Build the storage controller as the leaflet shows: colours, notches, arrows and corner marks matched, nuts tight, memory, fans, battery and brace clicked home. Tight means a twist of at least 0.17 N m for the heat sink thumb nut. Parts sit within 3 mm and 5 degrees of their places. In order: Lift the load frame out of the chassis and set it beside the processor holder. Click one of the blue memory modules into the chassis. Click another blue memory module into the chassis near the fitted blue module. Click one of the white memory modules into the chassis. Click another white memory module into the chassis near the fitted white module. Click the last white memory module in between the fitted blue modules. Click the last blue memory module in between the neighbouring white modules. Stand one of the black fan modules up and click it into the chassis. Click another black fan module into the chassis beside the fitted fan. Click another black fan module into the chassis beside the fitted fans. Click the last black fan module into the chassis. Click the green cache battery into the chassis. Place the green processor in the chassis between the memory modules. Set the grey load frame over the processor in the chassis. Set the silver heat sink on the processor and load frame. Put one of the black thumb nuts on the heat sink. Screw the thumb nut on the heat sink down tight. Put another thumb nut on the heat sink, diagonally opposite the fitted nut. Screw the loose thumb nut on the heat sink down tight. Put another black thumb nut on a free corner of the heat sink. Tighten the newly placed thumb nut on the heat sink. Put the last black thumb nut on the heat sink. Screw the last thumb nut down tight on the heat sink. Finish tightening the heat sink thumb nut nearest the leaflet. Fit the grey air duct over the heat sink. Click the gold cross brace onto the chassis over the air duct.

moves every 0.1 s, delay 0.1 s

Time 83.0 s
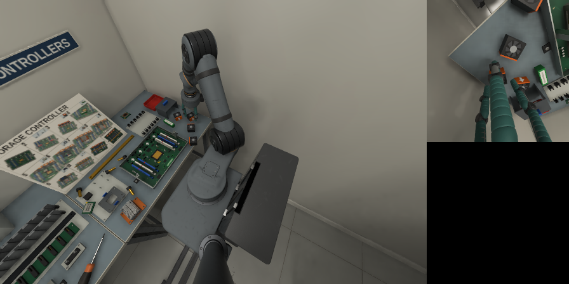C560 R468676403490599514459508409067e492557361

R499513502
R499515503
R499513503500499500500
R500508501
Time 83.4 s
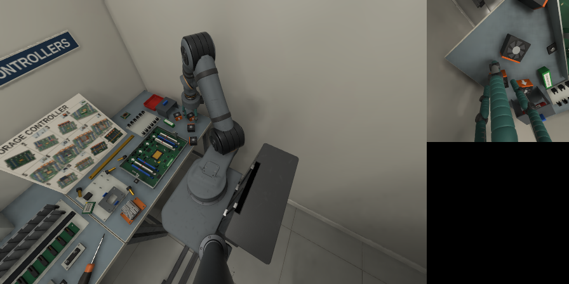C560 R467681404490599513459508409067e490560363

R500503500501500500480
hold
R500501500
R500501500
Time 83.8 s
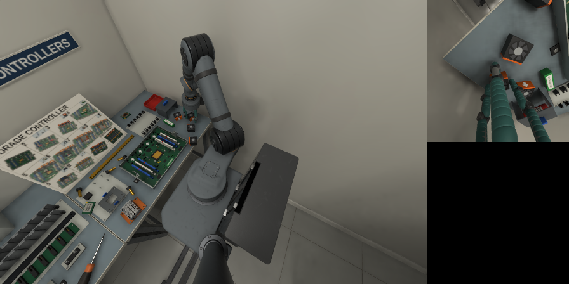C560 R467683404490598514460509409055e489561365

hold
hold
hold
hold
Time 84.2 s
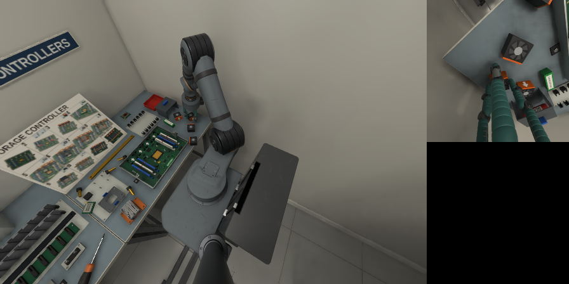C560 R467683404490598514460509409054e489561365

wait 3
R500495500
R500488499499499499500
R498476497499497496500
R496469494499493491500
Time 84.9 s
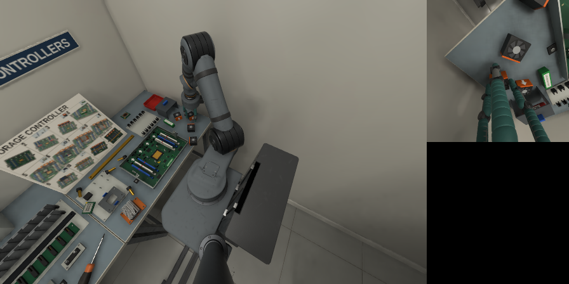C560 R467679404491599513461509408054e490559363

R493476489498486482500
R490486485496480474500e456502494
R488494485494478470500
R488498484492478470500
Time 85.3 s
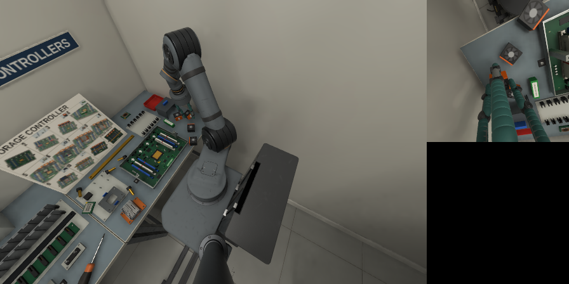C560 R463670398522597508491510401054e473557359

R488499483490478471500
R487498482487479472500
R487497481484480472500
R487499482483482473500
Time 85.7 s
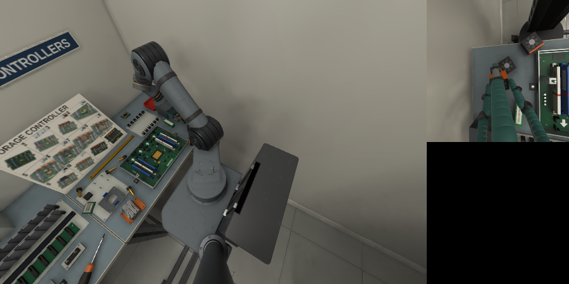C560 R458669390559581503523487404054e446569360

R488507484484485476500
R490515487487489481500
R495516493492493490500
R499514498497497497500
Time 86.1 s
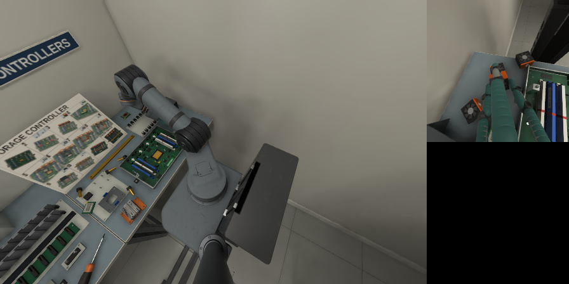C560 R454674385579561501532461414054e428586360

R501511500
R499509500
R494507500
R492505500
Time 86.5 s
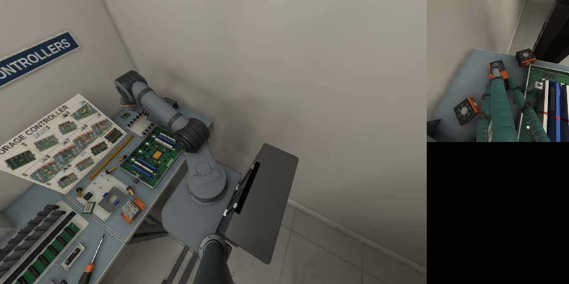C560 R453678385579561501532461414054e426589360

R492506500
R492508500
hold
hold
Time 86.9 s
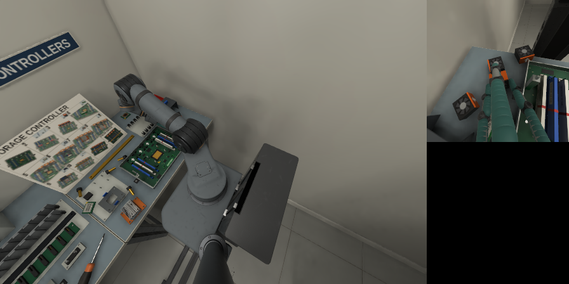C560 R450679385580560502532461414054e424592360

hold
hold
R500504500500500501510
hold
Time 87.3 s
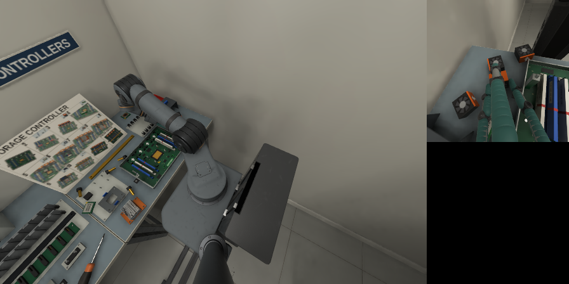C560 R450679385579561502532461414055e424592360

hold
hold
hold
hold
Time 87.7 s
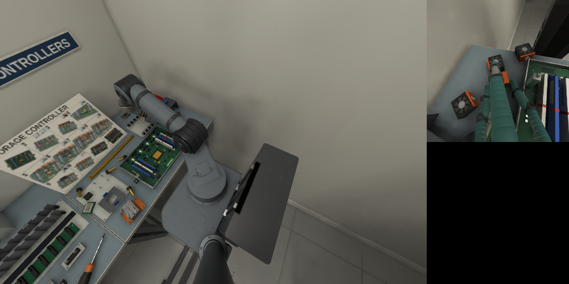C560 R450680385579561502532461414064e424592360

hold
R500493500
R500484500
R501473500498499502500
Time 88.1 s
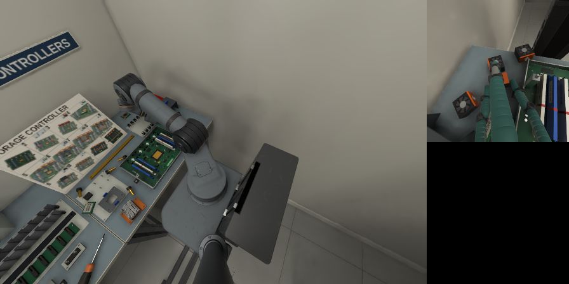C560 R450677385579562502532461414064e425589359

R501466500494496504484
R501475501486488510500
R502488501479480515500
R503497501477476517500
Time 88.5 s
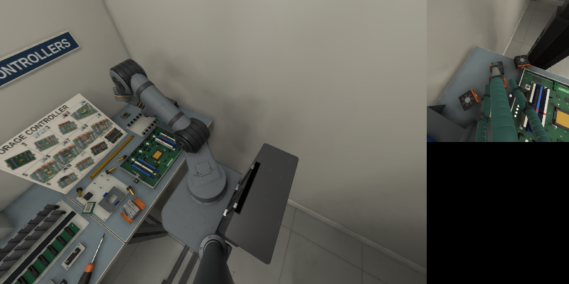C560 R450667385571571502548454426055e431577358

R501501501479475518500
R500502501480473519500
R501501501482471519500
R502501501485470519500e542479496
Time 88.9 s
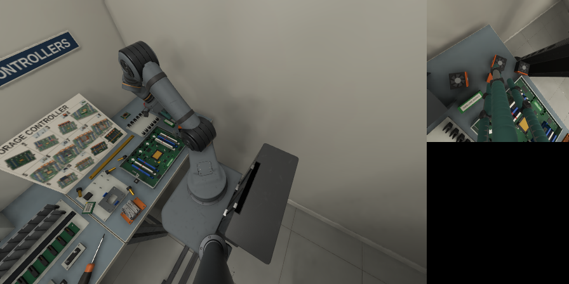C560 R451667385545589502587457475048e450560356

R501501501486469520500
R501501501489468520500
R500501502492468519500
R500503501494469518500
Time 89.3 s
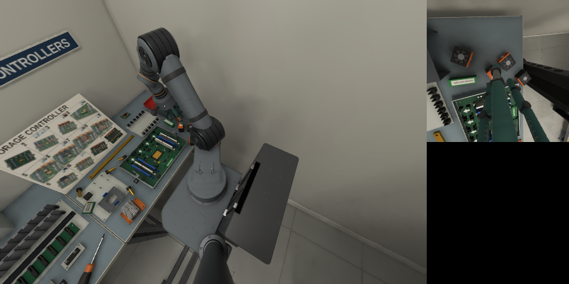C560 R451667386516599502595484526048e468553354

R500506501496472517500
R501511501498482511500
R500513501
R499510500
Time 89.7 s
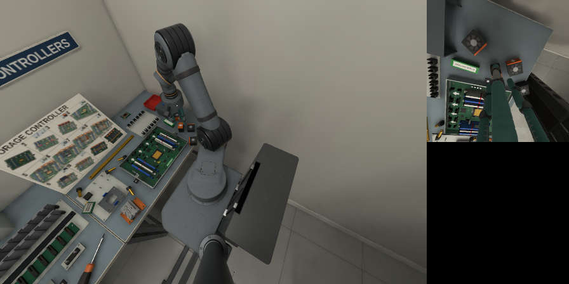C560 R451670386500600501586499552048e475552355

hold
hold
hold
hold
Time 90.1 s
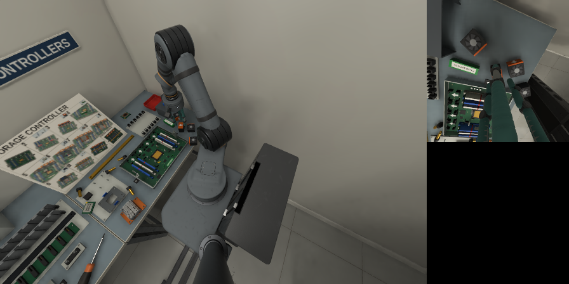C560 R451672386500600501586500551048e475553356

hold
hold
hold
R499506499499500500500
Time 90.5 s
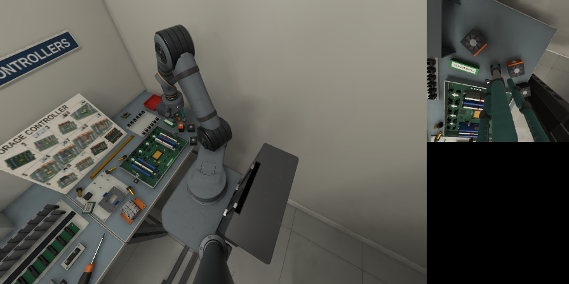C560 R451672386500600501586500551048e475553356

R498512499
R498515499
R499514499499501501500
R500508499
